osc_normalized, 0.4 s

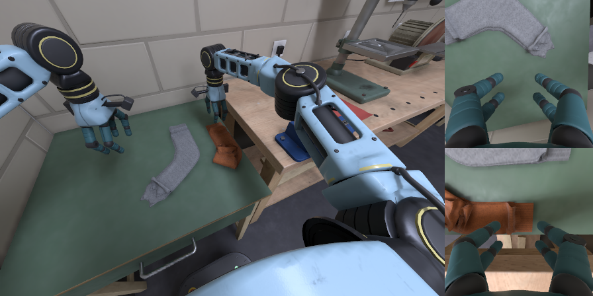R 630 -228 229, -2 1 -100, 100 0 -2, 56, tips 19 -36 131, 19 36 131, -19 36 131, -19 -36 131. L 512 115 322, 0 1 -100, -95 33 0, 49, tips 18 32 131, 19 -32 131, -19 -33 131, -19 33 131. Base. Head -24 49. Camera 126 -32 627, 60 -27 -75, -41 -91 0

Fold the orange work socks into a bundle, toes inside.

[-0.001, -0.002, -0.004, 0.000, 0.000, 0.000, -0.02, 0.000, 0.000, 0.000, 0.000, 0.000, 0.000, 0.000, 0.000, 0.000, 0.000, 0.000, 0.000, 0.000, 0.000, 0.000, 0.000, 0.000, 0.000, 0.13, 0.000, 0.000, 0.000, 0.000, 0.000, 0.000, 0.000, 0.000, 0.000, 0.000, 0.000, 0.000, 0.000, 0.000, 0.000, 0.000, 0.000]
